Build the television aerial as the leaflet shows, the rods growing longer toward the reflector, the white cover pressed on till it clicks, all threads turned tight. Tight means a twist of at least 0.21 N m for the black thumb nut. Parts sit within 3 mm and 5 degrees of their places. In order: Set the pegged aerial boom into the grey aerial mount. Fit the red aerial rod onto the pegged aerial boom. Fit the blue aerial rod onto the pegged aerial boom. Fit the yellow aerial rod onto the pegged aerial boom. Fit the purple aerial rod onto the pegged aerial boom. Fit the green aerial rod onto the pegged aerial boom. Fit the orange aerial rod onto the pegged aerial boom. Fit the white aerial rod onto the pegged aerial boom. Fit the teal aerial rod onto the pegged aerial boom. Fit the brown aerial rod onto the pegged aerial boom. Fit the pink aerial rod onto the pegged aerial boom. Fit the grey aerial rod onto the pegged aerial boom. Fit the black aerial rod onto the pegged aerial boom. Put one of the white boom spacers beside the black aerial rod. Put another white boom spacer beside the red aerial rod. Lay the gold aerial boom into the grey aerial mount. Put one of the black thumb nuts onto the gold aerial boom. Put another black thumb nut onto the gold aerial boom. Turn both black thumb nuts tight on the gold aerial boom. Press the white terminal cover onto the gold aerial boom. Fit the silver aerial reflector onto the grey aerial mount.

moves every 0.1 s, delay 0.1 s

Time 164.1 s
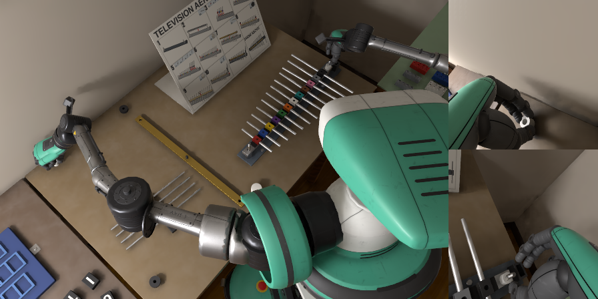C561 R590731468498600504502496600028t515525624i523568625m506568625r490541566l478540559e665683397 L371754382489599498597511524008t515464624i524442625m505440625r490458556l478458551e451692321

R500484499 L542482507e494488477
R500488499 L554483512500508500500e494488473
L561487514500521499500e494490467
R500498500 L562490514499531499500
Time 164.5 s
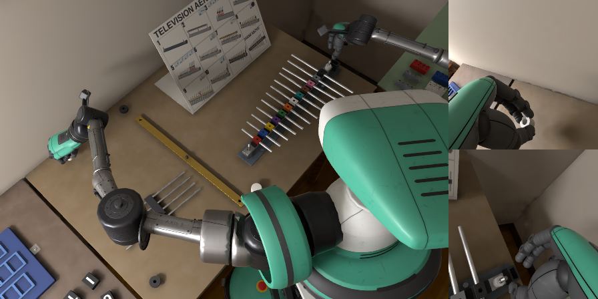C561 R590724468498600504502496600028t515525624i523568625m506568625r490541566l478540559e665681397 L386748385488599499597512520008t515464624i524442625m505441625r490458556l478458551e448688312

L559492513499537499500
L554493512499539499500
L550493511500539498500
L547492510500539498500
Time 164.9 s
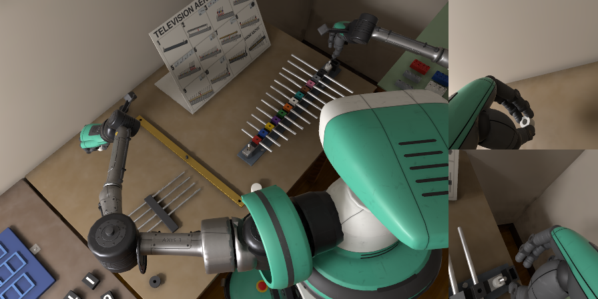C561 R590724468498600504502496600028t515525624i523568625m506568625r490541566l478540559e665681397 L409744391488599503596512474008t515464624i524442625m505441625r490458556l478458551e447686298

L545493508500539498500
L544493507500540499500
L543493506500540499500
L542493504500539499500
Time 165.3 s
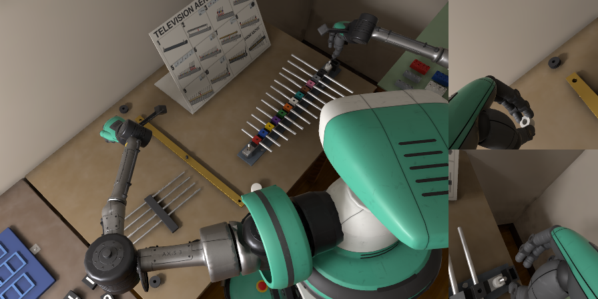C561 R590724468498600504502496600028t515525624i523568625m506568625r490541566l478540559e665681397 L426742394492599507574511433008t515464624i524442625m505441625r490458556l478458551e448684288

L541493503501539499500
L541493503501540499500
L541493502501540499500
L541493500500539499500
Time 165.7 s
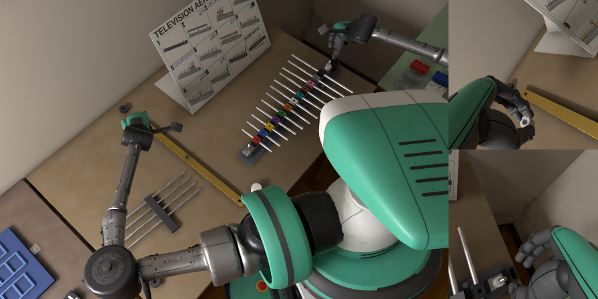C561 R590724468498600504502496600028t515525624i523568625m506568625r490541566l478540559e665681397 L443739396496599510528511405008t515464624i524442625m505441625r490458556l478458551e449683283

L541493499500539499500
L542492498501540499500
L543492497501540499500
L544492496500539499500
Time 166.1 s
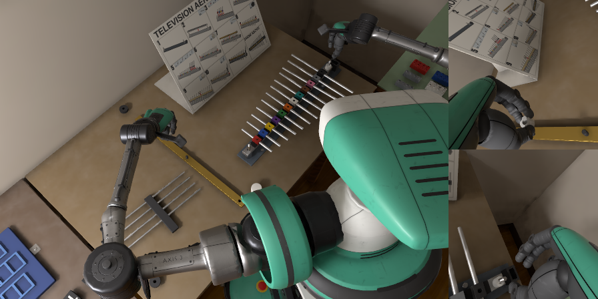C561 R590724468498600504502496600028t515525624i523568625m506568625r490541566l478540559e665681397 L462736395502599510468510406008t515464624i524442625m505441625r490458556l478458551e449683285

L546493495500539499500e496501524
L548492494500539499500e497499528
L550491493500540499500e498500532
L555491491500539499500e499500535
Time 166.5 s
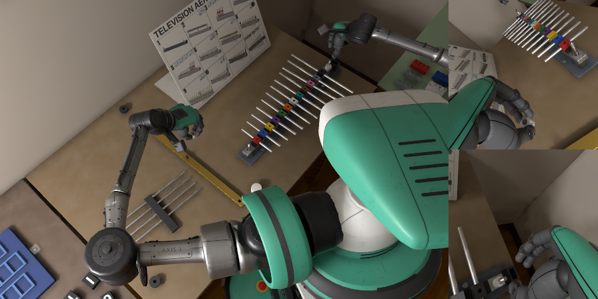C561 R590724468498600504502496600028t515525624i523568625m506568625r490541566l478540559e665681397 L480733393507599508424510435008t515464624i524442625m505441625r490458556l478458551e447684293

L560491490500539499500e501500540
L562493490500531499500e502500536
L559496492500517499500e503500528
L549503493t500484494i498510496r500499500e503501518
